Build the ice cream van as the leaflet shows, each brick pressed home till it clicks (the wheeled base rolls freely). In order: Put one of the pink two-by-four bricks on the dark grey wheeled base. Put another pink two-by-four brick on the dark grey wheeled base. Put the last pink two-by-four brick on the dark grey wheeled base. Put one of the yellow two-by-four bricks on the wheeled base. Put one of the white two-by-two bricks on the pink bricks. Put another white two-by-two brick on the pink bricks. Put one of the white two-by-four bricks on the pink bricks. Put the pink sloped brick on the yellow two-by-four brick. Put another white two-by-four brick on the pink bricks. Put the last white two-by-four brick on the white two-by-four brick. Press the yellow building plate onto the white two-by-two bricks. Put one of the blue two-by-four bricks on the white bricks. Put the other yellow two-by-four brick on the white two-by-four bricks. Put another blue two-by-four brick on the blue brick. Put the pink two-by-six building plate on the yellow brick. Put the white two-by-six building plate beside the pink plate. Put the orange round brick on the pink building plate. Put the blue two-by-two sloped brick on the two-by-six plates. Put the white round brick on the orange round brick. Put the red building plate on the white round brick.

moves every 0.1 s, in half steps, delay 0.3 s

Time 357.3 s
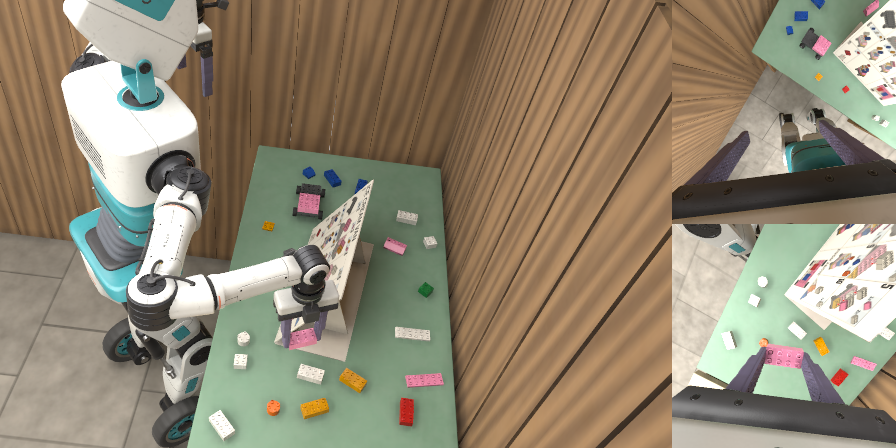C548 R514806439500600499595500532062e445737408 L434753594500600500561500421128e397720650

R503428599502506501500e586488516
R502440606502506501500e607504525
R501456613503508503500e630526542
R504470613e634536556
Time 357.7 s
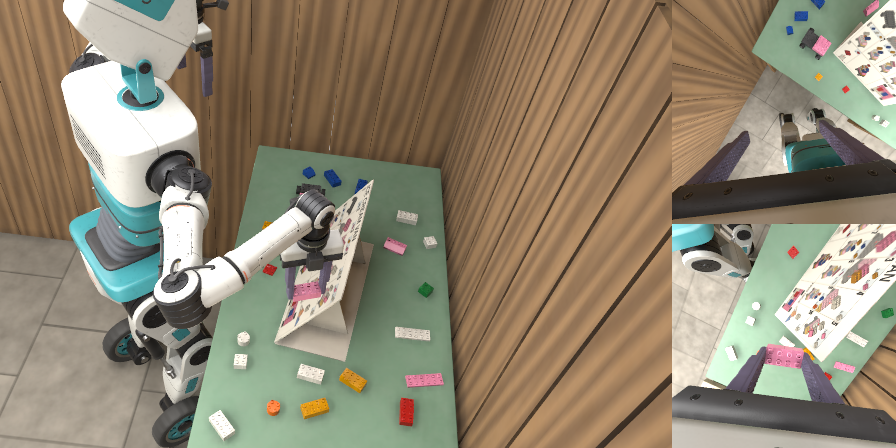C548 R515788459501600499596500528062e458735409 L434753594500600500561500421128e397720650

R503486586502504501500e605534555
R501496558e569530540
R499500541501504498500
R500500540
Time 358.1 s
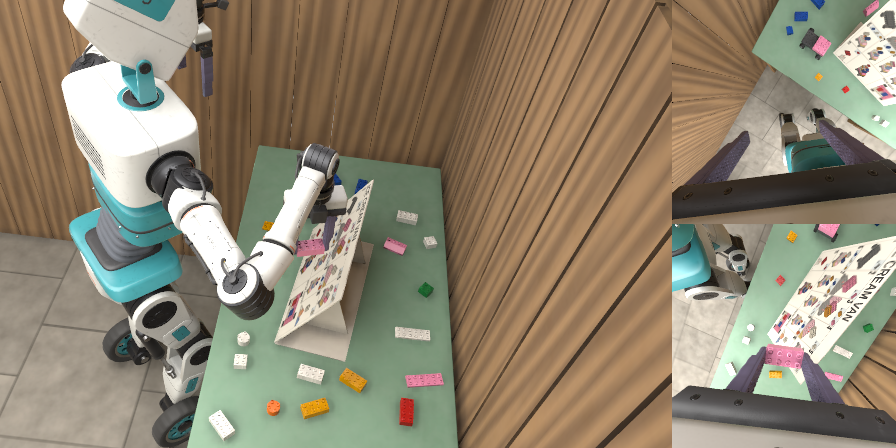C548 R515780483500600499597500523062e485738417 L434753594500600500561500421128e397720650

R502500541502502501500
R502498547502502501500e540506539 Le501500498
R502498572500504500500e555498562
R502498606501504498500e575496595
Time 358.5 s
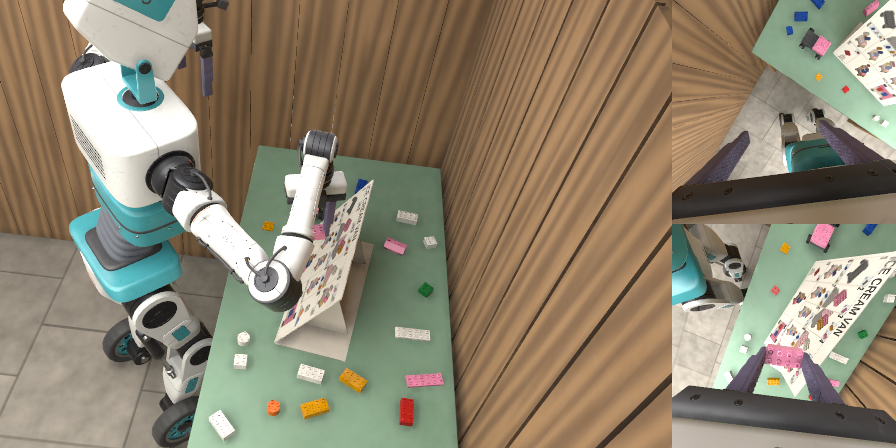C548 R515779493500600500598500521062e498744426 L434753594500600500561500421128e397720650

R503502623500504500500e573488609 Le497498500
R502502625501506498500e556470605
R500500621501508498500e539452599
R501498619503508500500e526442593
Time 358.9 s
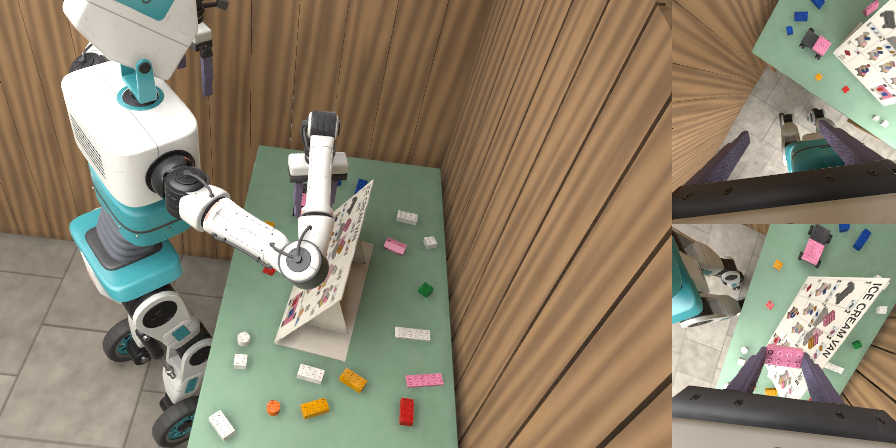C548 R516779511499600500598501518062e511745441 L434753594500600500561500421128e397720650

R503500620503506500500e519454598
R503502623503506500500e511460604
R503502623504506498500e503466605
R503504623504506498500e496478607
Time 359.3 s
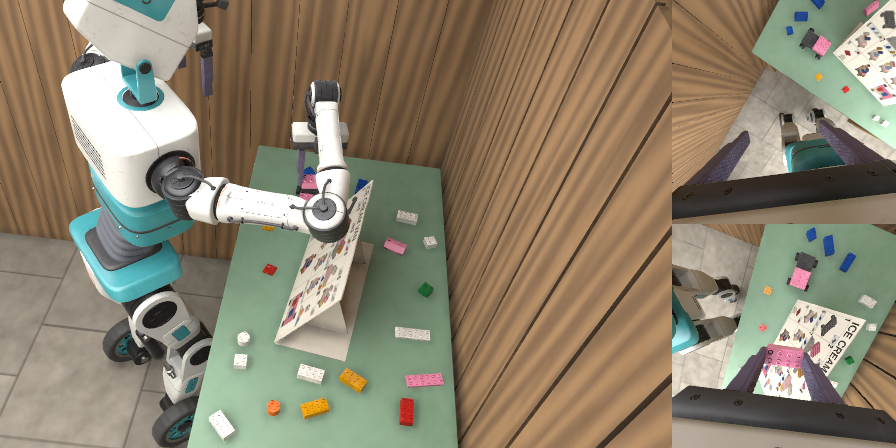C548 R516779538499600499599501512062e521735464 L434752594500600500561500421128e397720649

R503520618503506500500
R502538612503506500500
R504564598503506500500
R502588581503506500500
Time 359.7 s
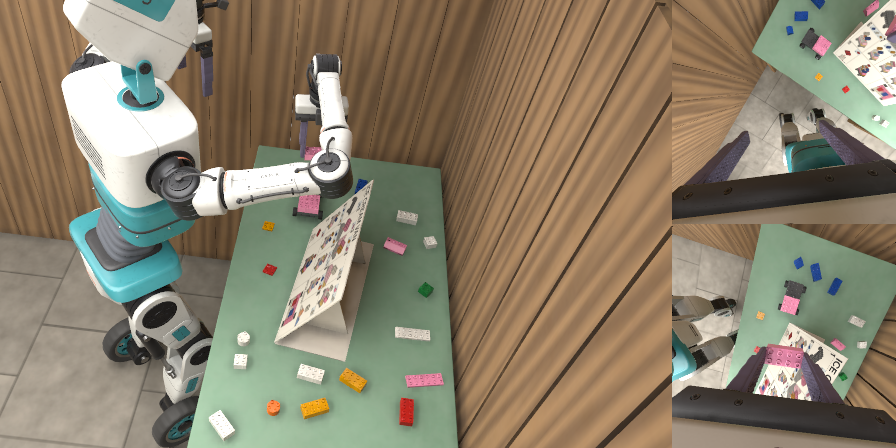C548 R517780565500600499600500508062e522728489 L434753594500600500561500421128e397720649

R501606561504506501500
R502614547503506500500
R502616541503506500500
R502618538503506500500
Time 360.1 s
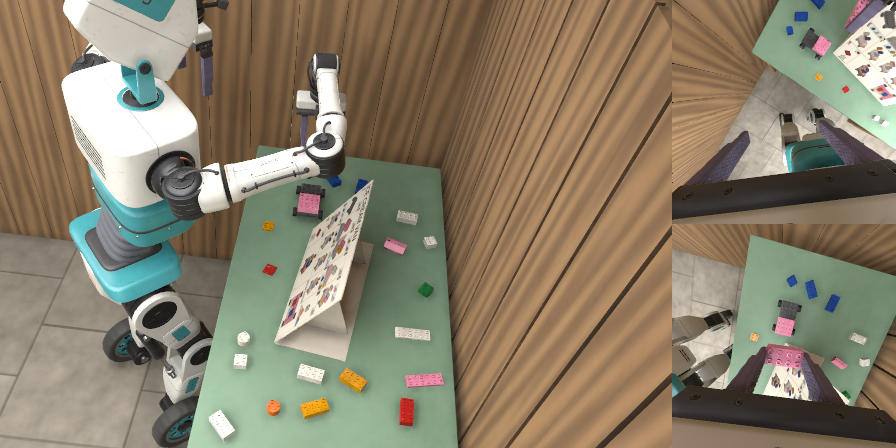C548 R517796585500600498600500503062e519733510 L434753594500600500561500421128e397720649

R500618537503506500500
R502616535503506500500
R502604528503504500500
R500588521503504500500
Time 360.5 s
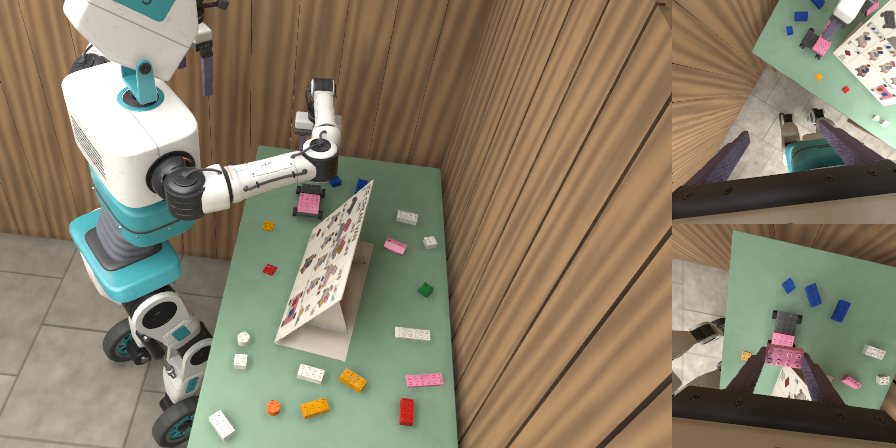C548 R518821594500600499600500498062e517745519 L434753594500600500561500421128e397720649

R501568511
R500548503
R500526500
hold
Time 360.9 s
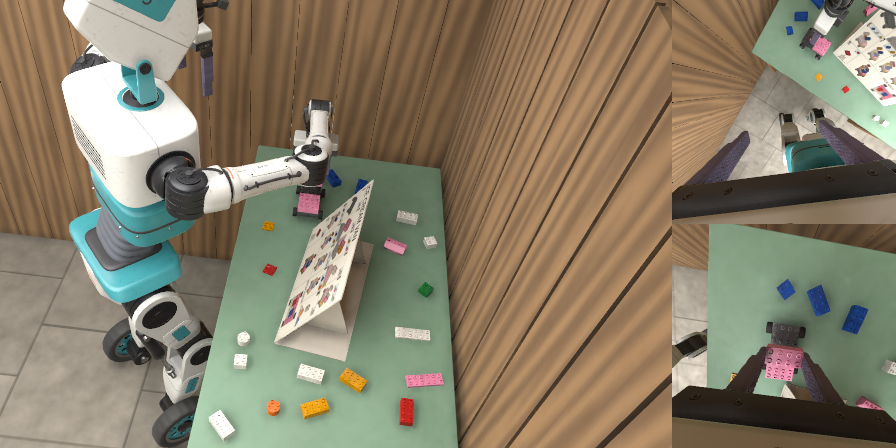C548 R518842600500600499600500494062e512757526 L434753594500600500561500421128e397720650

hold
hold
hold
hold
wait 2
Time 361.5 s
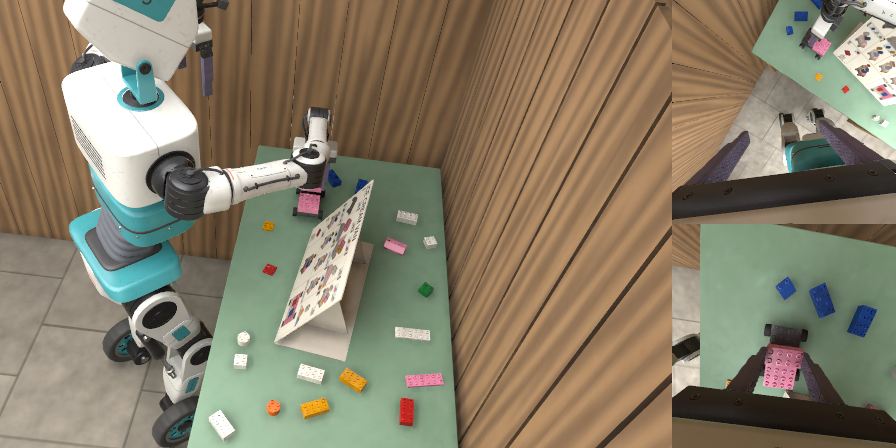C548 R518847600500600500600500494062e511761527 L434753594500600500561500421128e397720650

hold
R499504502500502500500
R499510502
R499516502
R500522500
R500522497
R500516497
